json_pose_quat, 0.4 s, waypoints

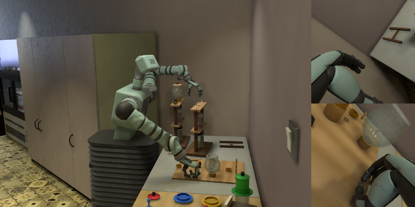R 471 -460 5, 0 -1 -100, 99 -13 0, 5, tips 14 26 90, 15 50 91, 5 37 58. L 412 358 284, 0 0 -100, -97 23 0, 69, tips 13 1 104, 18 -80 105, 3 -79 105. Base. Camera 626 -1990 697, -21 96 -20, 98 20 -3
{"right": {"position": [0.471, -0.460, 0.005], "rotation": [0.003, 0.752, 0.660, -0.001], "gripper": 0.005, "thumb": [0.014, 0.026, 0.090], "index": [0.015, 0.050, 0.091], "middle": [0.005, 0.037, 0.058]}, "left": {"position": [0.412, 0.358, 0.284], "rotation": [0.002, 0.620, -0.784, 0.001], "gripper": 0.069, "thumb": [0.013, 0.001, 0.104], "index": [0.018, -0.080, 0.105], "middle": [0.003, -0.079, 0.105]}, "base": [0.000, 0.000, 0.000]}

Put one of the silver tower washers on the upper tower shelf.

{"right": {"position": [0.471, -0.460, 0.034], "rotation": [0.002, 0.752, 0.660, -0.001], "gripper": 0.000, "thumb": [0.015, 0.028, 0.089], "index": [0.015, 0.047, 0.090], "middle": [0.005, 0.037, 0.055]}, "left": {"thumb": [0.013, 0.001, 0.105]}}
